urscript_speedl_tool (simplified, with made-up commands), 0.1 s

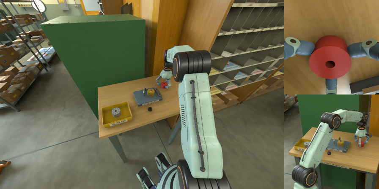R 187 508 638, 0 100 0, -58 0 -82, 49, tips 0 -34 137, 27 16 134, -27 15 133. Camera 525, 0 70 72, 100 0 0

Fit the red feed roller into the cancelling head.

speedl(in_tool([0.000, 0.001, -0.010, 0.00, 0.00, 0.00]), a=5)
rq_move(197)
set_thumb([0.000, 0.000, 0.000])
set_index([0.000, 0.000, 0.000])
set_middle([0.000, 0.000, 0.000])
